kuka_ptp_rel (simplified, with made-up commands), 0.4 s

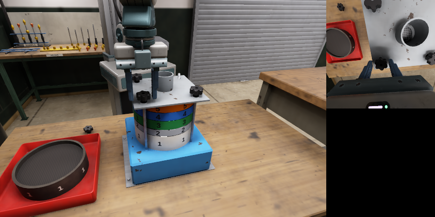R joints -5 40 -41 87 27 64 160, 583 -207 273, 0 -1 -100, 36 93 -1, 47. Torso joints 546. Base. Camera 943 -385 461, -72 48 -50, 55 83 1

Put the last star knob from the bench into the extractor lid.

PTP_REL {A1 0.48, A2 -4.38, A3 -0.06, A4 1.18, A5 -3.11, A6 1.90, A7 -6.56}
